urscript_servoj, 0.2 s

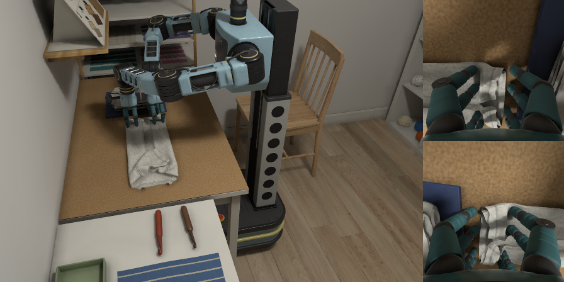R joints 82 26 -100 107 -101 77 164, 392 -30 796, 0 4 -100, -15 99 4, 52, tips 19 -34 131, 19 34 131, -19 34 131, -19 -34 131. L joints 81 3 -97 66 -97 82 -25, 499 -29 796, 1 4 -100, 0 -100 -4, 52, tips 18 34 131, 19 -34 131, -19 -34 131, -19 33 131. Torso joints 631. Base. Camera 432 1284 1640, -17 -78 -60, -98 21 0
servoj([1.4248, 0.4523, -1.7402, 1.8710, -1.7668, 1.3495, 2.8705]) # right
rq_move(136) # right
set_thumb([0.019, -0.034, 0.131]) # right
set_index([0.019, 0.034, 0.131]) # right
set_middle([-0.019, 0.034, 0.131]) # right
set_ring([-0.019, -0.034, 0.131]) # right
servoj([1.4147, 0.0441, -1.6904, 1.1504, -1.6884, 1.4247, -0.4402]) # left
rq_move(136) # left
set_thumb([0.018, 0.034, 0.131]) # left
set_index([0.019, -0.034, 0.131]) # left
set_middle([-0.019, -0.034, 0.131]) # left
set_ring([-0.019, 0.033, 0.131]) # left
set_torso([0.631])
set_base([0.000, 0.000, 0.0000])

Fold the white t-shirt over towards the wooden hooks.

servoj([1.4217, 0.4434, -1.7442, 1.8605, -1.7674, 1.3524, 2.8700]) # right
rq_move(139) # right
set_index([0.019, 0.032, 0.131]) # right
set_middle([-0.019, 0.033, 0.131]) # right
set_ring([-0.019, -0.032, 0.131]) # right
servoj([1.4106, 0.0483, -1.6915, 1.1517, -1.6899, 1.4180, -0.4423]) # left
rq_move(139) # left
set_thumb([0.018, 0.033, 0.131]) # left
set_index([0.019, -0.032, 0.131]) # left
set_middle([-0.019, -0.032, 0.131]) # left
set_ring([-0.019, 0.031, 0.131]) # left
set_base([0.000, 0.000, 0.0004])
